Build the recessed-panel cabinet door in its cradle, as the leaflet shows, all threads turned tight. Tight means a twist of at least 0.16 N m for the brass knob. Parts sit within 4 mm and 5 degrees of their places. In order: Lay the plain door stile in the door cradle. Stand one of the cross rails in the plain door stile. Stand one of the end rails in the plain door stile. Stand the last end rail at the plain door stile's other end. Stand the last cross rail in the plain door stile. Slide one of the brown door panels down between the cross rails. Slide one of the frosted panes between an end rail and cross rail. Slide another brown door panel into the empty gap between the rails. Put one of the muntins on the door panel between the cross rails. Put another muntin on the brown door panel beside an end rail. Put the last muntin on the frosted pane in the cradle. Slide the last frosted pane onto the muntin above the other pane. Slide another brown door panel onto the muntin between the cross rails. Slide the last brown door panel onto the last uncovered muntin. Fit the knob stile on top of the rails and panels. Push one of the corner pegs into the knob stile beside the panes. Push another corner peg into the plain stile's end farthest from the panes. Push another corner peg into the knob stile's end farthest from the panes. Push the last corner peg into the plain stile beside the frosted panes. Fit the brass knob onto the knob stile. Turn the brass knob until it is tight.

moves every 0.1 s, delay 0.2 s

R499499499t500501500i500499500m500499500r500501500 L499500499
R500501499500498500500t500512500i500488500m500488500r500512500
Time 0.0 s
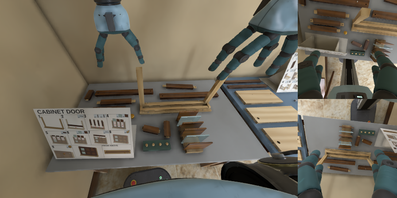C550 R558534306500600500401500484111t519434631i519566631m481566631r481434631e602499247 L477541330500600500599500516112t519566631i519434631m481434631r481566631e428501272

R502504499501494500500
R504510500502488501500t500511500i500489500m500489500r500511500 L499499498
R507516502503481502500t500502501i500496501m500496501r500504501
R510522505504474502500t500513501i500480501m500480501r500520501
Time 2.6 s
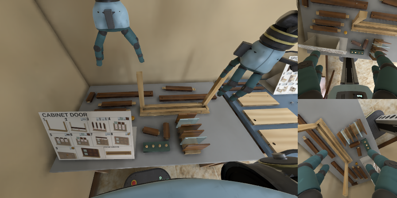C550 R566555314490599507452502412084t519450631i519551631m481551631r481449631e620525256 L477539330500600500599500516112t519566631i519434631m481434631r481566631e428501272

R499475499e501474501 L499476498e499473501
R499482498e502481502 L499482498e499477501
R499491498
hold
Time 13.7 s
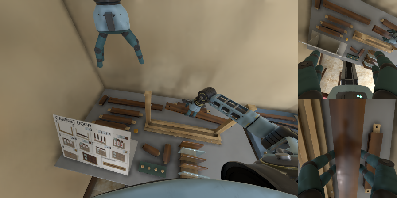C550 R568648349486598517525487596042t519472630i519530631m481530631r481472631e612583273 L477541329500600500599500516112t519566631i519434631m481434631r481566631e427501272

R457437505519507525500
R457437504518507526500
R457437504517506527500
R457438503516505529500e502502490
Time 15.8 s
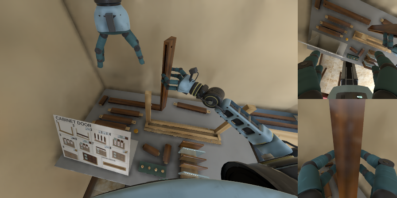C550 R522575352425502566566493575042t519472630i519530631m481530631r481472630e612590259 L477541329500600500599500516112t519566631i519434631m481434631r481566631e428501272

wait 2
R499499498 B499497496
B498487484
B495474466
B493462450
B490454440
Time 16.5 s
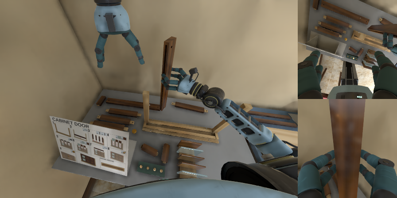C550 R523575352425502566566492575042t519472630i519530631m481530631r481472630e613591260 L477541329501600500599499516112t519566631i519434631m481434631r481566631e428501271

B489449435
B489450435
B491455441
B493464453
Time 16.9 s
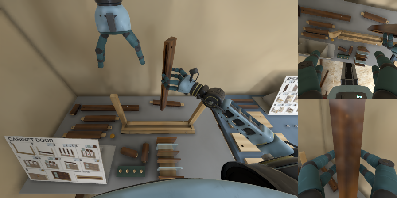C551 R522575352425502566566493575042t519472630i519530631m481530631r481472630e607590261 L477541329500600499599500516112t519566631i519434631m481434631r481566631e423501269

B495476469
B497489486
hold
hold
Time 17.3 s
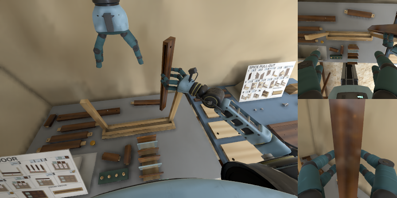C550 R521575352425502566566493575042t519472630i519530631m481530631r481472630e608591260 L475541329500600500599500516112t519566631i519434631m481434631r481566631e423501271

hold
hold
hold
Rt500525492i500457478m500457479
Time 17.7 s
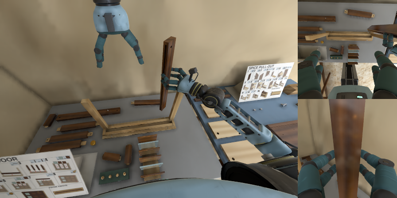C550 R522575352425502566566492575042t519472630i519530631m481530631r481472630e613591259 L477541330501600500599500516112t519566631i519434631m481434631r481566631e428501272

hold
hold
hold
hold
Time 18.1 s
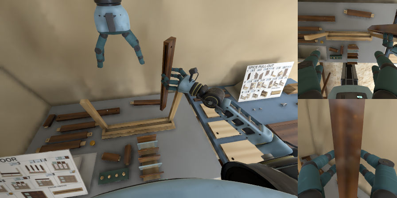C550 R522575352425502566566493575042t518472630i519530631m481530631r481472631e611590259 L477541329500600500599500516112t519566631i519434631m481434631r481566631e427501272

R500499498
hold
R498499497501500501500
R495499495501500504500
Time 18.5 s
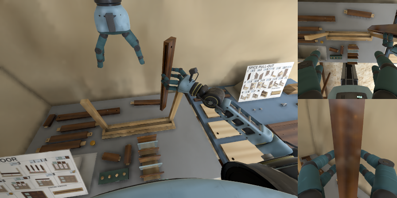C550 R522575352425502566566493575042t518472630i519530631m481530631r481472631e612590259 L477541329500600500599500516112t519566631i519434631m481434631r481566631e428501272

R490501490502500509500
R485505482503501515500
R482512475503502522500
R481521469502504527500
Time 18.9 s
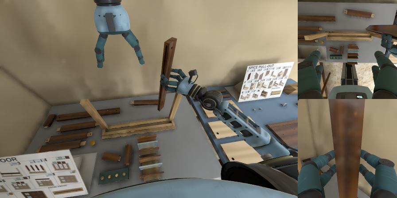C550 R520575351425496566566496575042t518472630i519530631m481530631r481472631e611592258 L477541329500600500599500516112t519566631i519434631m481434631r481566631e428501272

R485530467499507530500
R492538466495509532500
R500543468491510531500
R508547470488510530500
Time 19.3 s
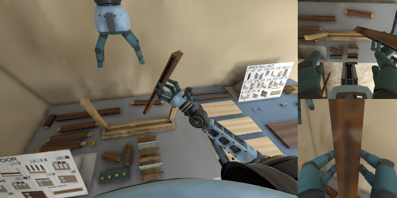C550 R515583341434473570569516571042t518472630i519530631m481530631r481472630e606600249 L477541330500600500599500516112t519566631i519434631m481434631r481566631e428501272

R514549473485509528500
R518551476482508526500
R519551479479506524500
R517550482477504523500
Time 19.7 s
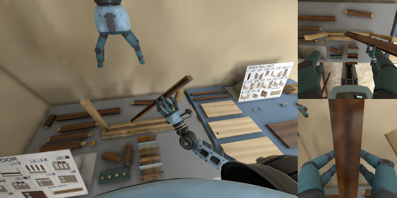C550 R519599332454465582565550558042t518472630i519530631m481530631r481472630e602603239 L477541330500600500599500516112t519566631i519434631m481434631r481566631e428501272

R515547485477503524500
R511545486477503525500
R508543486477503527500
R505543483478504528500
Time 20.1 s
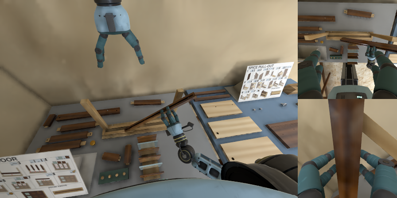C550 R525616326467477591549578538042t518472630i519530631m481530631r481472630e600603232 L477541330500600500599500516112t519566631i519434631m481434631r481566631e428501273

R504541483481506528500
R503540483483507527500
R502536486486507523500
R501531491489506519500
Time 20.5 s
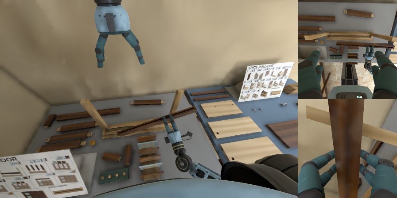C550 R527631321477491597522596514042t518472630i519530631m481530631r481472630e597604228 L477541330500600500599500516112t519566631i519434631m481434631r481566631e428501273

R500524497493504513500
R499516501
R499510503498501503500
hold
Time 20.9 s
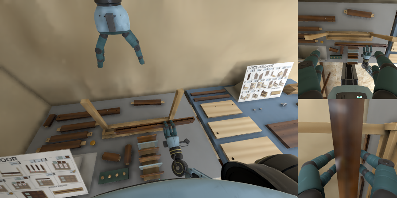C550 R528642319484499599502600502042t518472630i519530631m481530631r481472630e593606226 L477541330500600500599500516112t519566631i519434631m481434631r481566631e428501273

hold
hold
R500499499500500501500
hold
Rt500525493
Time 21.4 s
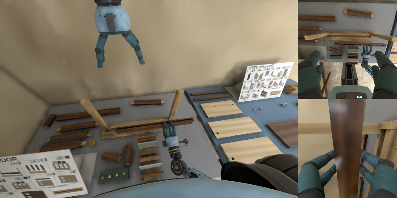C550 R528644320485500599501600500042t518472630i519530631m481530631r481472630e591607227 L477541330500600500599500516112t519566631i519434631m481434631r481566631e428501273

hold
L500503499500499501500
L500513501499495502500e501507507
L502528503498489504500e501515515
R499499499 L504545506497482507500e502525524
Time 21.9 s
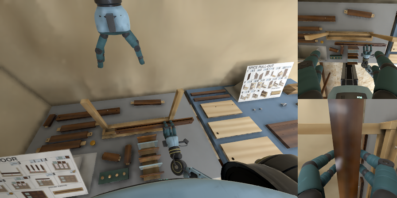C550 R528644320485500599501600500042t518472631i519530631m481530631r481472631e591607227 L477542330500600500599500517112t519566631i519434631m481434631r481566631e428501273

L508561507498476509500e503535531
R499499499500500501500 L512574505499471511500e504546535
L518583501502466511500e505556536
L524588495505463509500e506566535
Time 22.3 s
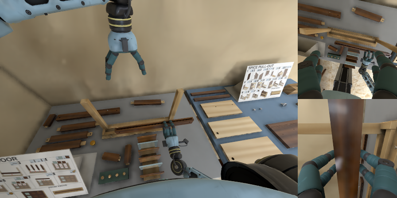C550 R528643320485500599501600500042t518472631i519530631m481530631r481472631e591607227 L478558332492600495592509537112t519566631i519434631m481434631r481566631e429508280

L530589489507460506500e508573530
L535585484509458502500e508578523
L539578479510456498500e511578516
L541568476511456494500e509577507
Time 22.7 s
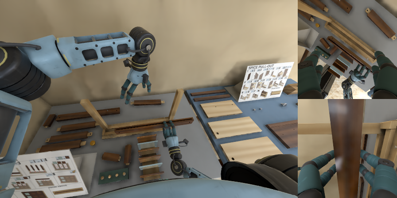C550 R528644319485500599500600500042t518472631i519530631m481530631r481472631e591607226 L486588331483598494566516573112t519566631i519434631m481434631r481566631e431529291

L540557475510457492500e511572501
L536546477508459490500e509566495
L531535480505463490500e509555492
L524525483503470491500e507543491
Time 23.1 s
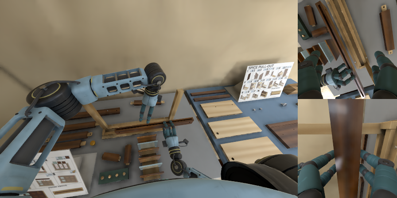C550 R528644319485500599500600500042t518472631i519530631m481530631r481472631e591607226 L500611324491600499522503597112t519566631i519434631m481434631r481566631e434555295

L517516488502478493500e504530492
L509508492
L504503496501495498500
hold
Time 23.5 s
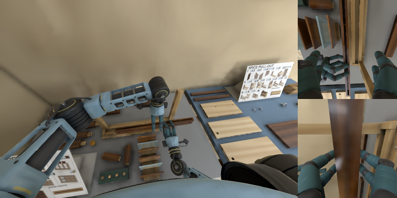C550 R528644320485500599500600500042t518472631i519530631m481530631r481472631e591607226 L509619319500600501488499599112t519566631i519434631m481434631r481566631e437571293

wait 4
L498499498
hold
L498499498
hold
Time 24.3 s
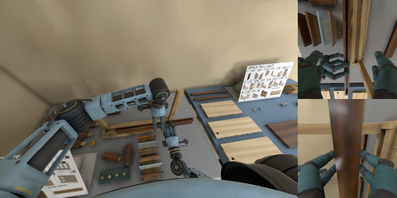C550 R528644320485500599500600500042t518472631i519530631m481530631r481472631e591607226 L510620318501600502486499599112t519566631i519434631m481434631r481566631e437573292

hold
L499502498t500494500i500506500m500506500r500494500
L499506498500499500500t500488500i500512500m500512500r500488500
L499510498t500488500i500512500m500512500r500488500
L499513498t500489500i500511500m500511500r500489500
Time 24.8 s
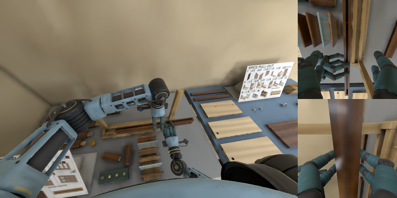C550 R528644320485500599500600500042t518472631i519530631m481530631r481472631e591607226 L509620318501600502486499599109t519563631i519437631m481437631r481563631e437573292

L499513498t500489500i500511500m500511500r500489500
L499511498t500489500i500511500m500511500r500489500
Lt500489500i500511500m500511500r500489500
L499503499t500490500i500511500m500511500r500489500
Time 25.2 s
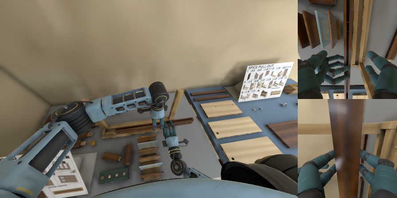C550 R528644320485500599500600500042t518472631i519530631m481530631r481472631e591607226 L509624318501600501485499599080t519547631i519451631m481451631r481549631e437574292

Lt500496500i500504500m500504500r500496500
Lt500496500i500504500m500504500r500496500
Li500503500m500503500r500497500
Lt500490498i500514498m500514498r500486498
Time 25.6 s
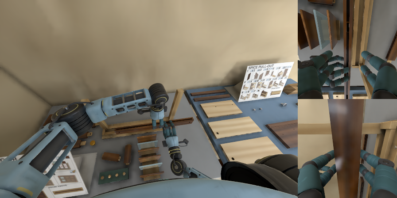C550 R528644320485500599500600500042t518472631i519530631m481530631r481472631e591607226 L509626318501600501485499599060t519537631i519461631m481461631r481539631e437575291

L499501499t500495500i500505500m500505500r500495500
L499505499t500495500i500505500m500505500r500495500
L499511499t500496500i500505500m500505500r500495500
L499518499t500495500i500505500m500505500r500495500
L499523499t500495500i500505500m500505500r500495500
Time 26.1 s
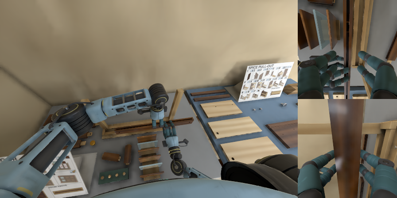C550 R528644320485500599500600500042t518472631i519530631m481530631r481472631e591607227 L509626318501600501485499599046t519531631i519468631m481468631r481532631e437575291

L499527499t500496500i500505500m500505500r500495500
Rt501525493i499457477m499457478r499540481 L500527499t500495500i500505500m500505500r500495500
L500523499t500496500i500505500m500505500r500495500
L499517499t500496500i500505500m500505500r500495500
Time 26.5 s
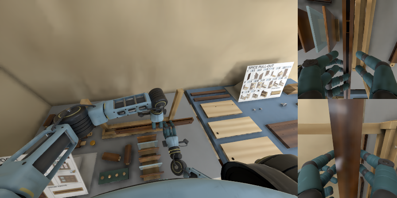C550 R528644320485500599500600500042t518472631i519530631m481530631r481472631e591607226 L509634318501600501485499599034t519525631i519474631m481474631r481526631e437578290

L499510499t500496500i500505500m500505500r500495500
Lt500496500i500505500m500505500r500495500
Lt500496500i500505500m500505500r500495500
Lt500496500i500505500m500505500r500495500
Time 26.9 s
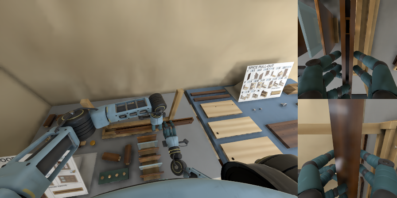C550 R528644320485500599500600500042t519471631i519530631m481530631r481472631e591607226 L509641318501600501485499599024t519520631i519480631m481480631r481520631e438580289

Lt500495498i500508497m500508497r500492497
Lt500485493i500524489m500523489r500477489
Lt500476487i500536478m500536478r500464478
Lt500474486i500539475m500538475r500462475
Lt500475487i500538475
R500499499500500500500t500519495i499466486m499467487r499532488
Rt500507499i500488497m500488497r500511497
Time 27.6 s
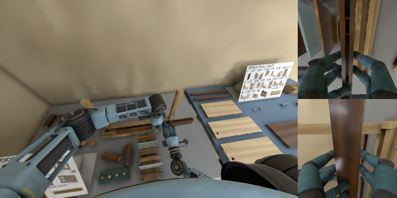C550 R528643320485500599500600500042t519471631i519530631m481530631r481472631e591607227 L509641318501600501485499599015t519515630i519484631m481484631r481516630e438581289

Rt500499500i500501500m500501500r500499500
Rt500497500i500503500m500503500r500497500
Rt500495500i500504500m500504500r500495500
R499500499t500488500i500511500m500510500r500488500
Rt500490500m500510500
Rt500494500i500506500m500506500r500493500
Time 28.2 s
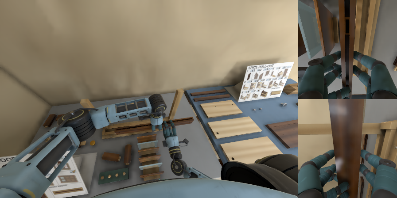C550 R528643320485500599500600500049t519468631i519533631m481534631r481468631e591607227 L509641318501600501485499599015t519515630i519484631m481484630r481516630e438581289

hold
hold
R499499498
R501499492 L499498500
R503499484 L498499502
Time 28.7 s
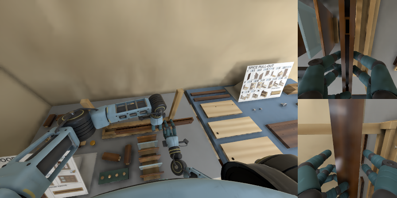C550 R528644320485500599500600500066t519459631i519541631m481542631r481459631e591607227 L509641318501600501485499599015t519515630i519484631m481484631r481516630e438581289

R510498472 L495500504
R517496463 L489502505499500500500
R524494458 L479506507
R527493458 L468510507
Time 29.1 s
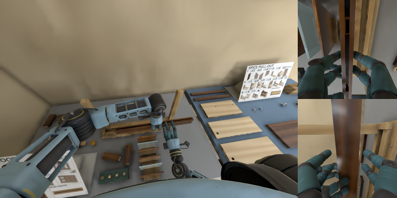C550 R529643315485500599500600500066t519459631i519541631m481542631r481459631e593605225 L509641319501600501485499599015t519515630i519484631m481484631r481516630e438581289

R525494466 L457515508
R520495476 L450518507
R512497487 L452520508500500501500
L458521509
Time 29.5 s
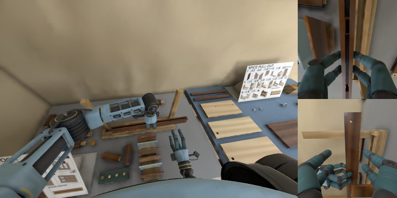C550 R538642302485500599500600500066t519459631i519541631m481542631r481459631e602597221 L500645322501600500485500599015t519515630i519484631m481484631r481516630e430581288

L470518511
L480515511500499501500
L489510509
R500499499 L494507506
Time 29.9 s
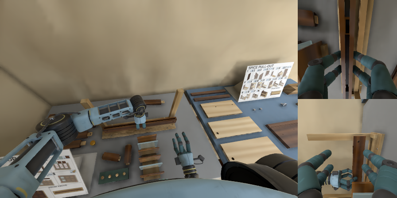C550 R541641299485500599500600500066t519459631i519541631m481542631r481459631e605594220 L485652325501600500485500599015t519515630i519484631m481484631r481516630e421583285

L498503503500500500500
hold
hold
hold
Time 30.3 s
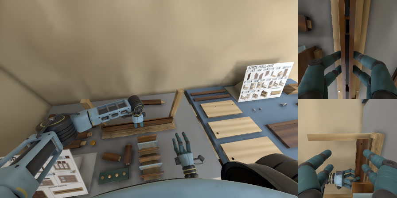C550 R541641299485500599500600500066t519459631i519541631m481542631r481459631e604594220 L482655328500600500485500599015t519515630i519484631m481484631r481516630e421583285

hold
hold
L500498499
R500500500
hold
L500498500
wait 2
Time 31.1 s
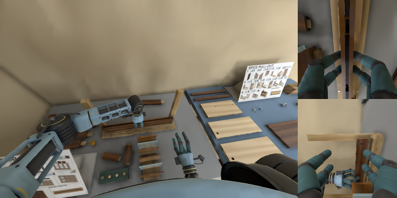C550 R541641299485500599500600500066t519459631i519541631m481542631r481459631e604594220 L483655328500600500485500599015t519515630i519484631m481484631r481516630e422583285

hold
L499500500500500499500
L499501501500500498500t500476488i500538474m500538475
L499504503500500497500
L499506504500501497500
